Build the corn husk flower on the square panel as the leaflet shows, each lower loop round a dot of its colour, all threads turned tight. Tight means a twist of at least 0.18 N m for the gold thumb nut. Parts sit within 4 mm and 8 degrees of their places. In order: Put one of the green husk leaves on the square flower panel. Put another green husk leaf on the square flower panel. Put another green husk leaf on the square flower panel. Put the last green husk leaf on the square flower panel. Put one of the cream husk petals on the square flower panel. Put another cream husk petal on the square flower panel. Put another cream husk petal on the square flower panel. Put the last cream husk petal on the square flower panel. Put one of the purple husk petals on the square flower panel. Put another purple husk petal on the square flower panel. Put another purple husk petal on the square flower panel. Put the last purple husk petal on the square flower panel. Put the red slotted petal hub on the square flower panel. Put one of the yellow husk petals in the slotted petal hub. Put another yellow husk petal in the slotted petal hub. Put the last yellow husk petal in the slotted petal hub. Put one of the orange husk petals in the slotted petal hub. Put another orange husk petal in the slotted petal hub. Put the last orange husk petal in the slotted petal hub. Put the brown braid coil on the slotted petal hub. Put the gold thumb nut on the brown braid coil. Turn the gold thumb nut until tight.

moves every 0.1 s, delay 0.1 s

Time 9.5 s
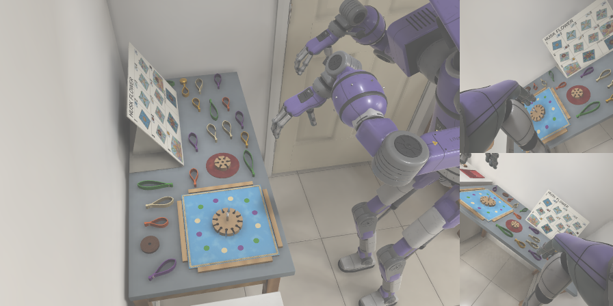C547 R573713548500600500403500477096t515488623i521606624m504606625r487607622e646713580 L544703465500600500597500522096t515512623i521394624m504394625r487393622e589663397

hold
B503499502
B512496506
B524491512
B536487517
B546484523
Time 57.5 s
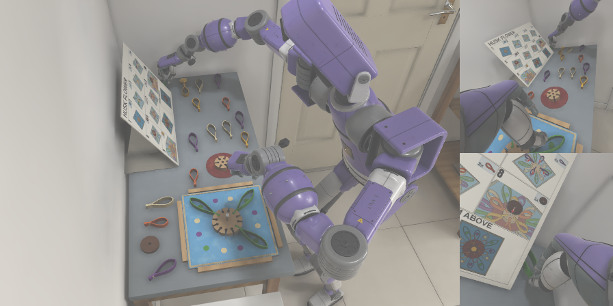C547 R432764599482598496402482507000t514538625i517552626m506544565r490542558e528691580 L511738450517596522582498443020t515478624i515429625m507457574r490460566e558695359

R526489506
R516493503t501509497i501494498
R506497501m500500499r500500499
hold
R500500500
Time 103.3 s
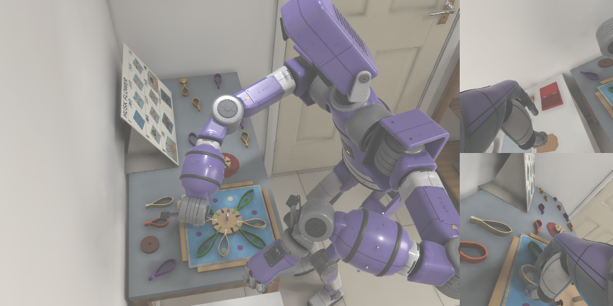C547 R473769431499600501509499600022t515522624i515572625m507544569r490541562e495695468 L517721356500600499590500544020t515478624i515429625m507457574r490460566e610684344

R493482504501498500500
R486482508500494500500
R471487517500488499500
R457492526500483499500
R452499530499481499500
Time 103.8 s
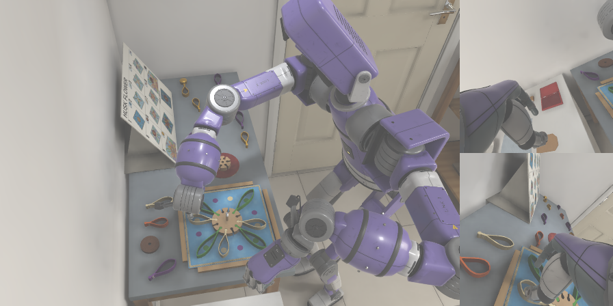C547 R466760435499600501499499600024t515520624i515574625m507543574r490540566e492689473 L517721356500600500590500544020t515478624i515429625m507457574r490460566e611684344

R454504528499482499500
R464508522500485500500
R476510515500490501500
R489508507500495501500
hold
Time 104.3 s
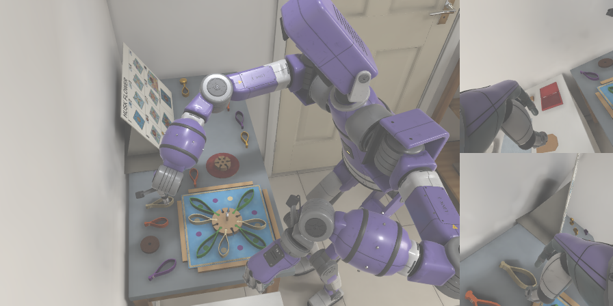C547 R446762447501600501472500596024t515520624i515574625m507543574r490540566e488688483 L517721356500600500590500544020t515478624i515429625m507457574r490460566e611684344

R500500500
hold
R500502500
R500510500
R500517500t500502500i500498500
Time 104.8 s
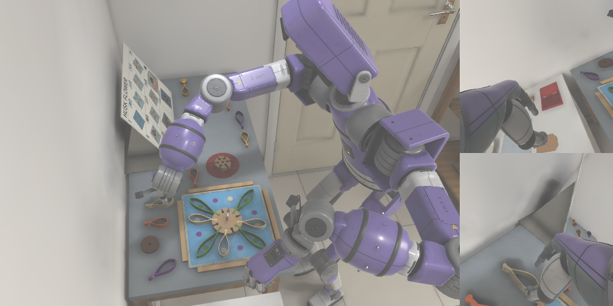C547 R444764448500600501470499595024t515520624i515574625m507543574r490540566e487689484 L517721356500600499590500544020t515478624i515429625m507457574r490460566e610684344

R500519500t500505500i500496500
R500517500i500496500
R500510500t500504500i500496500
Rt500503500i500496500
Rt500503500i500496500
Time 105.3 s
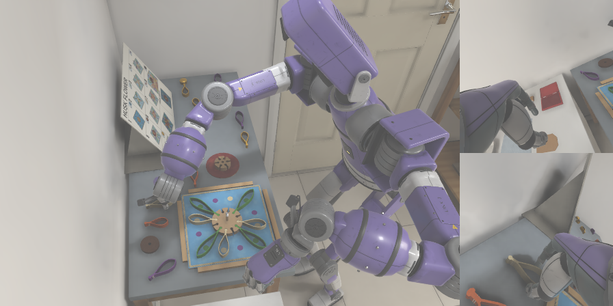C547 R444772448500600501470499595017t515525624i515570625m507543574r490540566e489694482 L517721356500600499590500544020t515478624i515429625m507457574r490460566e610684344

Rt500499500i500499500
Rt500504499i500496499m500500499r500500499
Rt501508498i501492498m500500497r500500497
R500498500i501493498
R502489501500499499500i501493499m500500497r500500497
R506480501500496499500m500500497r500500497
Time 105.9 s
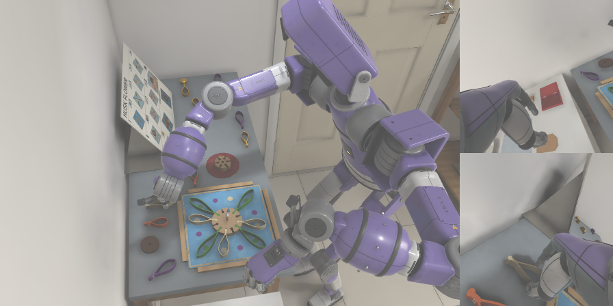C547 R444771448500600501470499595015t515526624i515568625m507543571r490540563e488694482 L517721356500600500590500544020t515478624i515429625m507457574r490460566e610684344

R519478501501488498500m500500497
R534480501502479496500t501508499i501492498m500500497r500500497
R542485502503473494500
R546489502504471494500m500500497r500501497
R547492501505471494500
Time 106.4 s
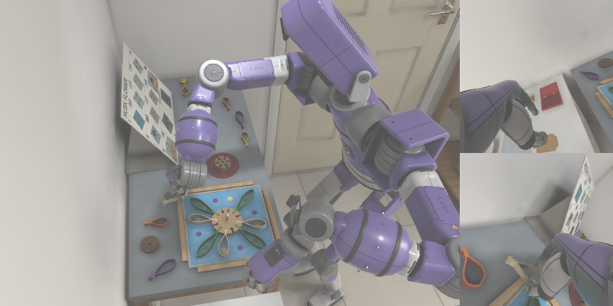C547 R460761449505600505439499580014t515526624i516567625m507543567r490540559e485682492 L517721356500600500590500544020t515478624i515429625m507457574r490460566e611684344

R546494501506471495500m500500497r500501498e501482505
R547495501506471495500
R546496501506472496500t500508498m500501498r500501499
R545497501506472497500
R542500501506474498500
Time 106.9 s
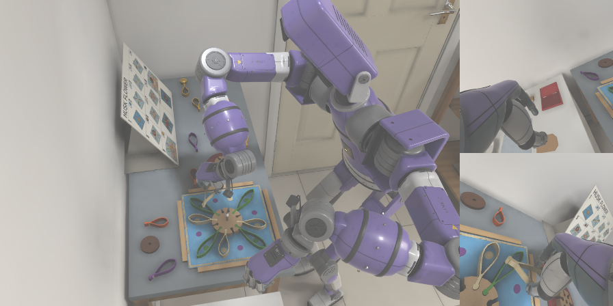C547 R483758450506598517409499541015t515526624i516567625m507544564r490542557e486674494 L517721356500600500590500544020t515478624i515429625m507457574r490460566e610684344

R534507501505480498500
R522512501504487499500
R511509500
R503503500500499499500
hold
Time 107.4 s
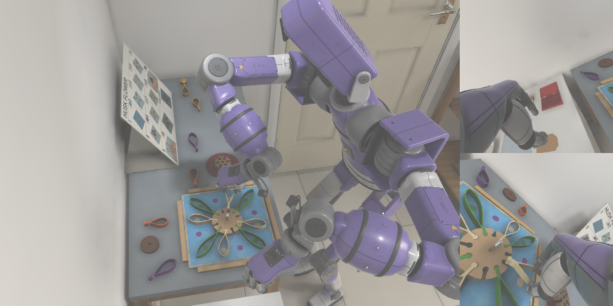C547 R498761451501597526400499510015t515526624i516567625m507544563r490542556e487674488 L517721356500600500590500544020t515478624i515429625m507457574r490460566e610684344

hold
R499502499
R499504499500501501500
R499506499
R499505500
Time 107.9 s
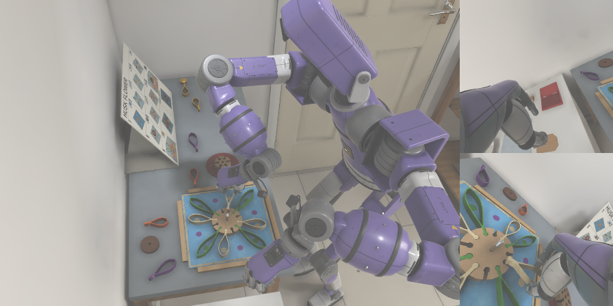C547 R498762451501597526401499511015t515526624i516567625m507544563r490542556e487675488 L517721356500600499590500544020t515478624i515429625m507457574r490460566e610684344

R500504499499500500500
R500503499498500500500
R500505501494500501500
R500507504490500501500
R501509505488500501500
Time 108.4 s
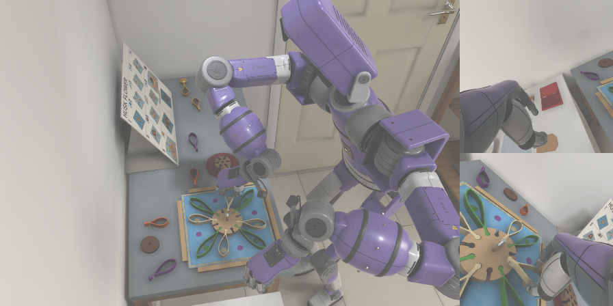C547 R497764450501598522401498511015t514526624i516567625m507544563r490542556e487677489 L517721356500600500590500544020t515478624i515429625m507457574r490460566e610684344

R501509504488500501500
R500509503491500501500
R500509502494500500500t502508498m500501500r500501499
R500508501496500500500
R500506500
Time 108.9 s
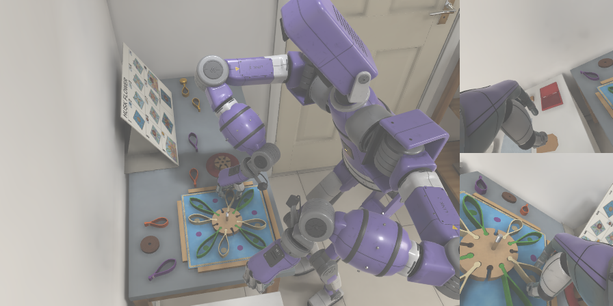C547 R498770451500600503401499511015t515526624i516567625m507545563r490543556e485680496 L517721356500600500590500544020t515478624i515429625m507457574r490460566e610684344

R500503500
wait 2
Rt501506499i500495499
R500501500t500502500i500498500
Rt500499500i500501500
Rt500499500i500501500
Rt500498500i500502500
Rt500497500i500502500
Ri500502500
Rt500497500i500502500
R500500500
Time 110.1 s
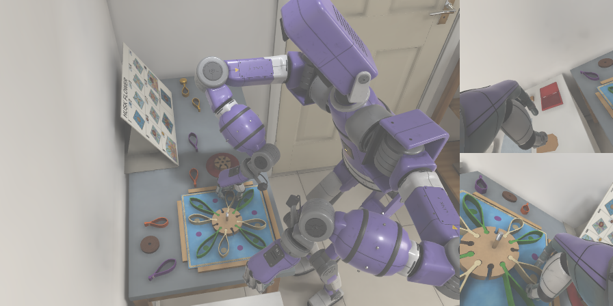C547 R498771452499600502401499511020t515523624i515570625m507545563r490543555e484682496 L517721356500600499590500544020t515478624i515429625m507457574r490460566e610684344

R500497500i500502500
R500492500i501502500
R500487500i500501500m500499504r500498504e501486501
R499484501t501498500i500501500m500498507r500497506e502485502
R497483507501500500500t500498500m500498507r500497507e500486511
R493486516502500499500m500500506r500499506e498488521
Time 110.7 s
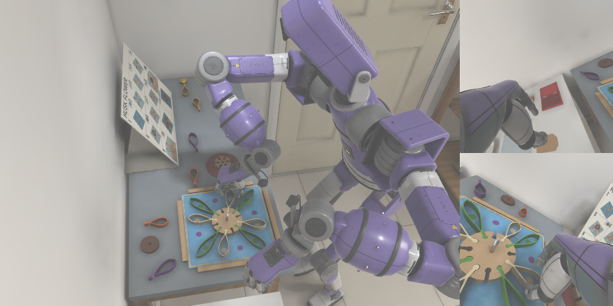C547 R498766452499600502401499511022t515521624i516573625m507544567r490541559e485677497 L517720356500600499590500544020t515478624i515429625m507457574r490460566e610684344

R485493531504501497500m499500504r500500504e498493540
R478500545506501496500m499500503r500500503e498504559
R476505551506501495500e503519573 Le501501500
R475505554507501495500m500500501e511524576
R476504555507500497500i499501500e519519571
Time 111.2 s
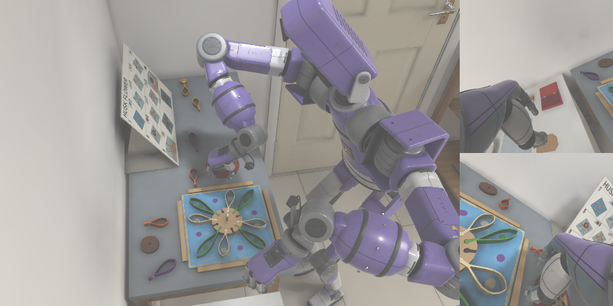C547 R491763467504600509401503512024t515520624i516573625m506543573r490540565e485678523 L517721356500600500590500544020t515478624i515429625m507457574r490460566e611684344

R479504557506499497500e528519568
R483503558506499497500e534516565
R486501559506499498500e539512558
R490500559506498499500e544511552
R494499558506497500500e550512549
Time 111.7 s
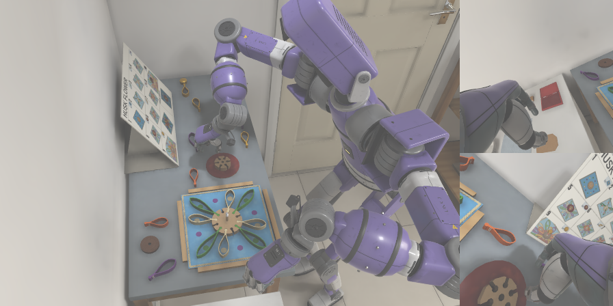C547 R480764499511597520401509512024t515520624i515574625m506543574r490540566e501687559 L517721356500600500590500544020t515478624i515429625m507457574r490460566e611684344

R498498559506497501500e555510544
R500498560505496501500
R500498560505496502500
R501498558505496502500
R502498560505496501500e562505518
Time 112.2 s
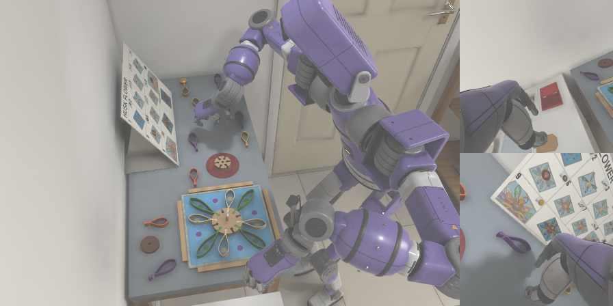C547 R477763531509595530401507507024t515520624i515574625m506543574r490540566e532691582 L517720356500600500590500544020t515478624i515429625m507457574r490460566e611684344

R503498561505496501500
R504498559505496502500
R505498560506497502500e545496503
R505498559506497502500e538496500
R506499558506497502500e533493499
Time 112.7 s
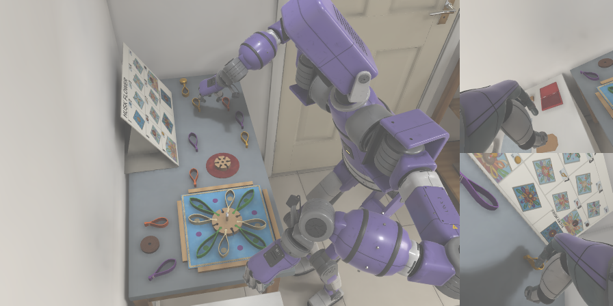C547 R479762568504591541400504500024t515520624i515574625m506543574r490540566e561691587 L517721356500600500590500544020t515478624i515429625m507457574r490460566e611684344

R508499560506497502500e529490498
R508499558506497502500e522491497
R508499558506497503500
R507500553505498503500
R505504542504499502500
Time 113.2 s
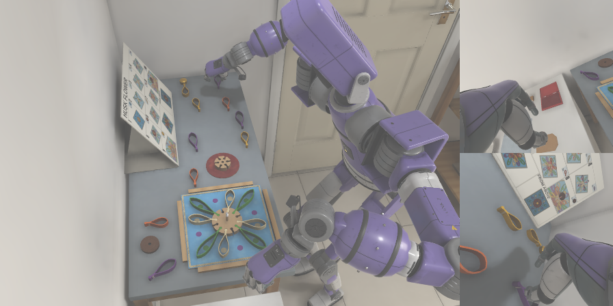C547 R483761600498586551400501494024t515520624i515574625m506543574r490540566e575686586 L517721356500600500590500544020t515478624i515429625m507457574r490460566e610685344

R502508528503499501500
R500506514502499500500
R500502504
hold
hold
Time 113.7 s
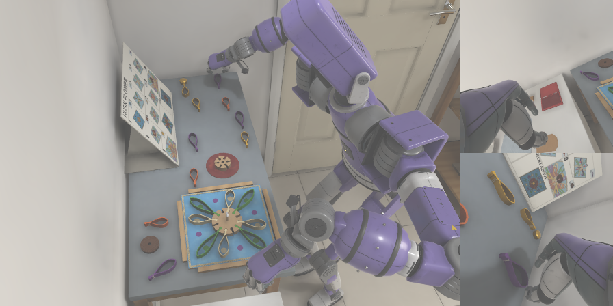C547 R484763613495584554400500492024t515520624i515574625m506543574r490540566e575685586 L517721356500600500590500544020t515478624i515429625m507457574r490460566e610685344

R500510499e499510501
R500519499t500502500i500498500e498517501
R499521500t500504500i500495500e498518500
R500518500
R500509499t500504500i500495500
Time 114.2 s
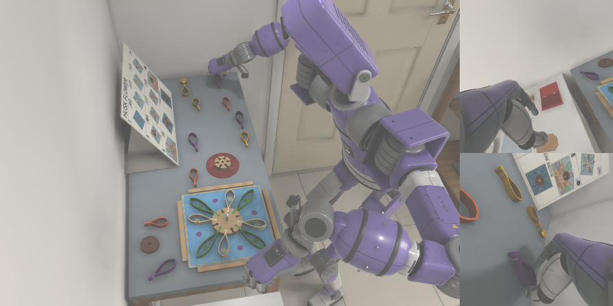C547 R484770613496584554400500492022t515521624i515573625m506543574r490540566e575691586 L517721356500600500590500544020t515478624i515429625m507457574r490460566e610684344

Rt500503500i500495500
Ri500495500
Rt500499500i500499500
Rt500503500i500496499
Rt501508499i501492498m500500497r500500497
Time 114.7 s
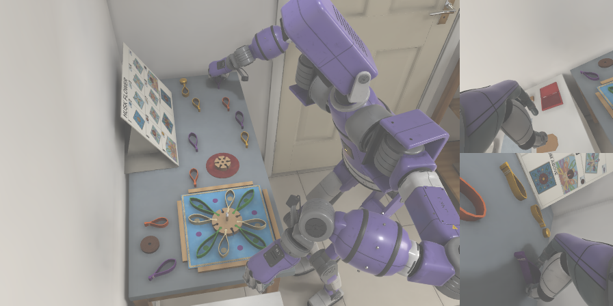C547 R484772613495584554400500492017t515524624i515568626m506543574r490540566e574693586 L517721356500600499590500544020t515478624i515429625m507457574r490460566e610684344

R500498500
R500487500t501509498i501492498m500500497r500500497
R500476498500502500500i501492498m500500497r500500497
R500472487500507499500m500500497r500500497
R499475473500513498500m500500497e500500500
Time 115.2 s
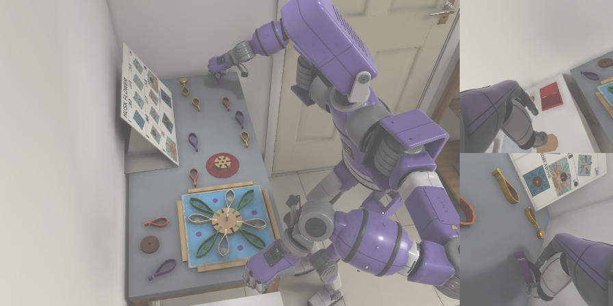C547 R484765612497584554400500495015t515525624i515567625m506543569r490540562e575688586 L517721356500600499590500544020t515478624i515429625m507457574r490460566e610684344

R498488456500521497500m500500497r500501497
R497503444500527496500
R496509437501530495500m500500497r500501497e437515502 Le501500500
R497508436500531495500e422505496
R498505437500531496500e415495487
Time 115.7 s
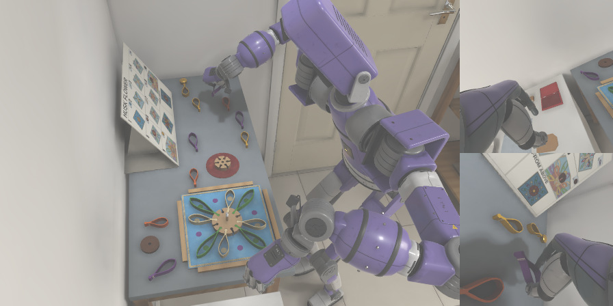C547 R484763585526583549408506538015t515526624i515567625m506543565r490541557e560693587 L517721356500600499590500544020t515478624i515429625m507457574r490460566e610684344

R500503438501529496500m500501498r500501499e416493478
R502500438501528496500
R503497436501527497500
R503492437503525498500
R505488438503523498500e447494458
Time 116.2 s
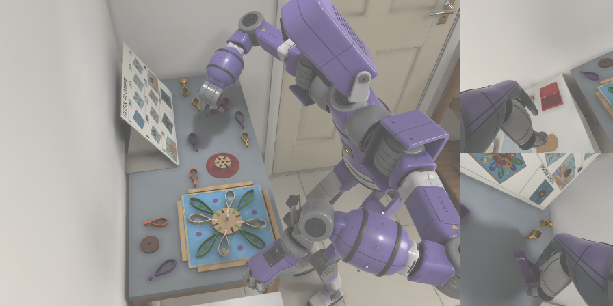C547 R486763554549581532435509576015t515526624i515567625m506544563r490542556e520690575 L517721356500600499590500544020t515478624i515429625m507457574r490460566e610684344

R506485440503522498500e453486455
R507481441505520498500e458480452
R508479442505519498500e464480449
R508478441505519497500e470482449
R508479442505519497500e476486450
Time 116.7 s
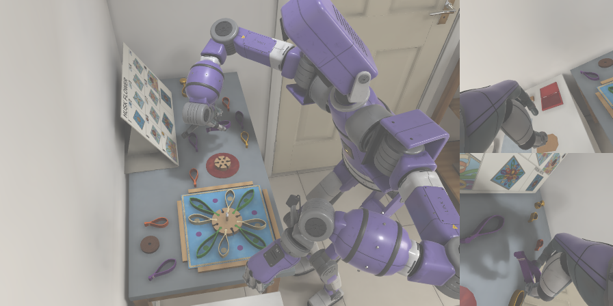C547 R491753518561578515472503596015t515526624i515567625m506544563r490542556e495683551 L517720356500600499590500544020t515478624i515429625m507457574r490460566e610684344

R508478441504519497500e481486451
R508480441503519497500e486486454
R508482440503520496500e489492455
R508486440502521496500e492499459
R508490439501523497500e494504462
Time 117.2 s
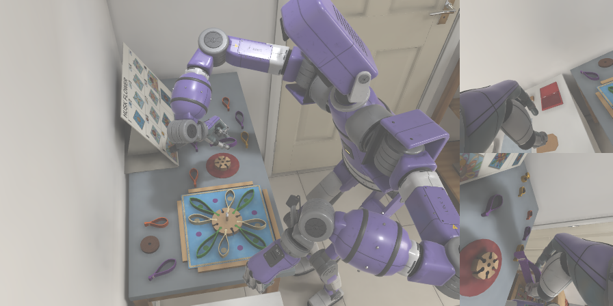C547 R496743485568573498507496600015t515526624i515567625m506544563r490542556e485677525 L517721356500600499590500544020t515478624i515429625m507457574r490460566e610684344

R508495439500524497500e496507466
R508500440499524497500e498508470
R508505439498525498500e499510473
R507508439498527499500e500510477
R507512441497527499500e500516483
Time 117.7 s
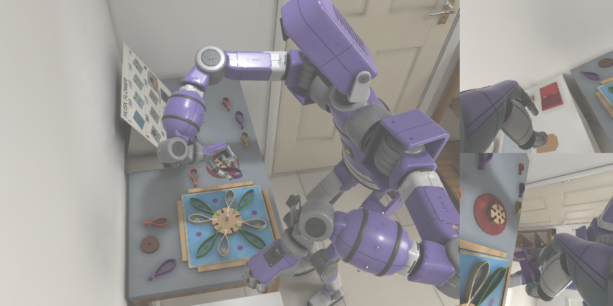C547 R500742451564570468548495587015t515526624i515567625m506544563r490542556e484680507 L517721356500600499590500544020t515478624i515429625m507457574r490460566e610684344

R508515441497527500500e501518487
R508517439497528501500e501518485
R507517442496527501500e502513487
R506522450497524501500
R504526462498518501500
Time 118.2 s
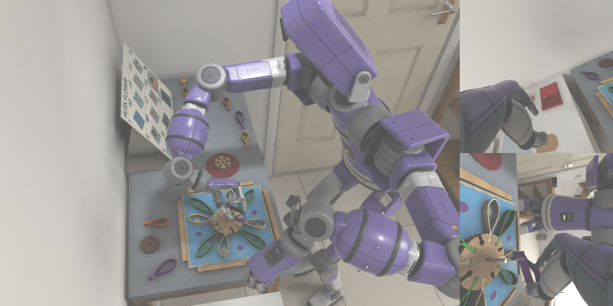C547 R504749422545568441581497559015t515526624i515567625m506544563r490542556e484689497 L517721356500600499590500544020t515478624i515429625m507457574r490460566e610684344

R502528475498512501500t499509498m500501500r500501500
R500525486499507501500
R499515494499504501500
hold
hold
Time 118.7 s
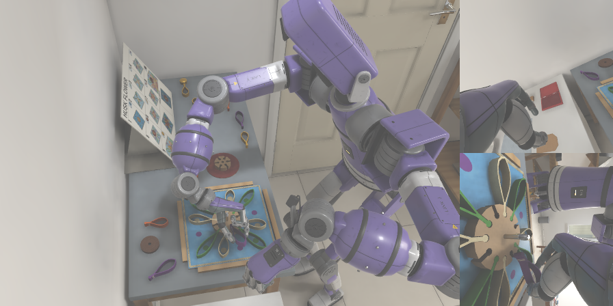C547 R505761409532567432591499542015t514526624i515567625m506545563r490543556e486697492 L517721356500600499590500544020t515478624i515429625m507457574r490460566e611684344

hold
R499502501502501500500t502508498
R499504501503502499500
R499504501
R499504501
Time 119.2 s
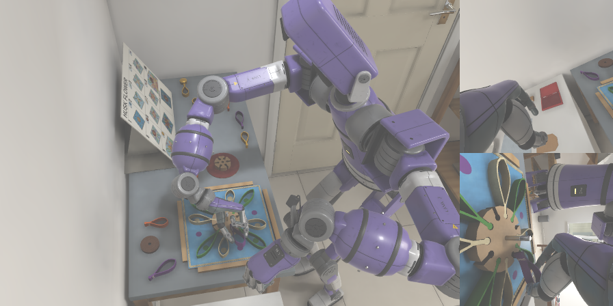C547 R504762410531568433592498540016t515526624i515567625m506545563r490543556e486697492 L517721356500600499590500544020t515478624i515429625m507457574r490460566e611684344

R499504501501500501500
R500503501502500501500
R501504499505500503500
R501506497509500504500
R501507496511500505500
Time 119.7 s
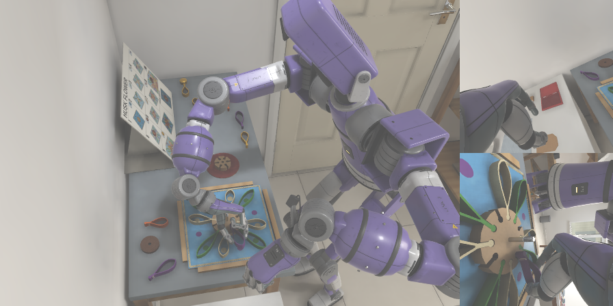C547 R504765410529572437592498540016t515526624i515567625m506545563r490543556e486697491 L517721356500600499590500544020t515478624i515429625m507457574r490460566e611684344

R501508497511500505500
R502509498509500504500
R501508498506500503500
R500507499
R500506500
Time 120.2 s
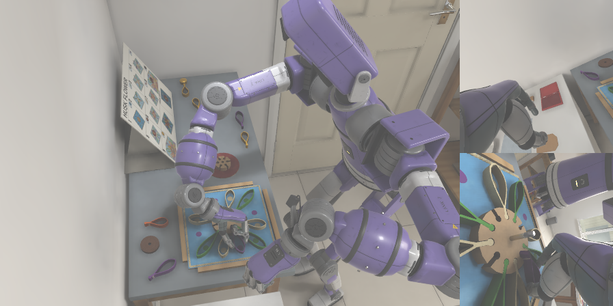C547 R504770409523583450592498540016t515526624i515567625m506545563r490543556e488695483 L517721356500600499590500544020t515478624i515429625m507457574r490460566e611684344

hold
hold
hold
R500497501496500498500
R500492501492499497500
R499487502489499496500
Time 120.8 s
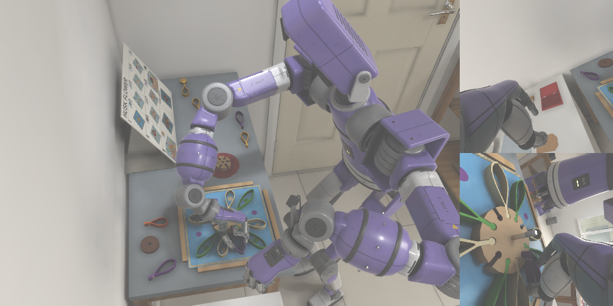C547 R504770409524582448592498540016t515526624i515567625m506545563r490543556e488696483 L517721356500600500590500544020t515478624i515429625m507457574r490460566e611684344

R499485503488499495500
R500486502489499495500
R500488501490499496500
R500493500
R499498500498500499500
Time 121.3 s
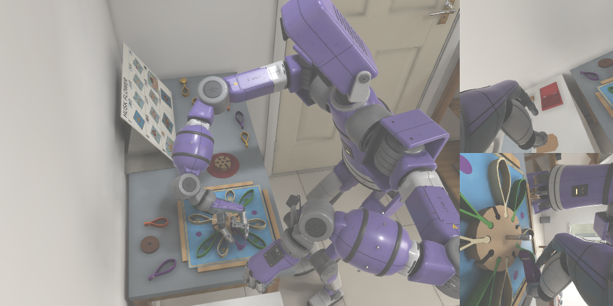C547 R505762409531568433591500542016t515526624i515567625m506545563r490543556e486697492 L517721356500600500590500544020t515478624i515429625m507457574r490460566e611684344

hold
R500500500
R500500500499500500500
R500503501494499497500
R499507502489498493500
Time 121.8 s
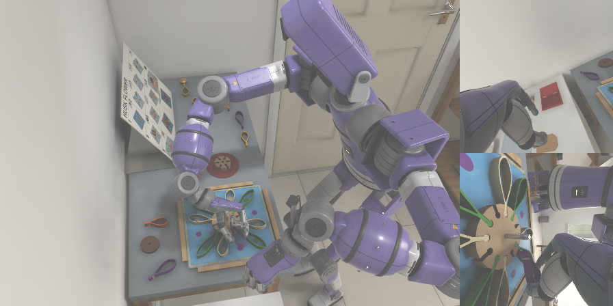C547 R504761409532565431591500542016t515526624i515567625m506545563r490543556e486698493 L517721356500600499590500544020t515478624i515429625m507457574r490460566e611684344

R499508502491499495500
R499506501496499498500
R500503500
R500503501502500501500
R500504500506501503500e499491493
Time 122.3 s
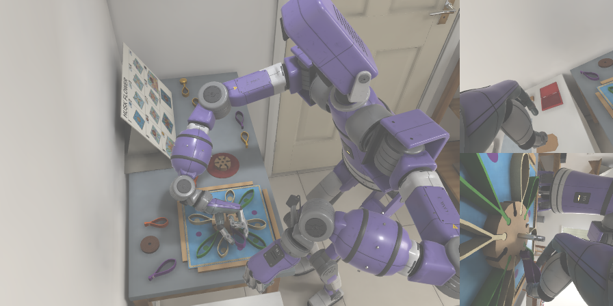C547 R504764410537556426590499544016t515526624i515567625m506545563r490543556e487704494 L517721356500600499590500544020t515478624i515429625m507457574r490460566e611684344

R501505498510500504500
R501507496511500505500
R501509497511500505500
R501508498508500504500
R501508499506500503500
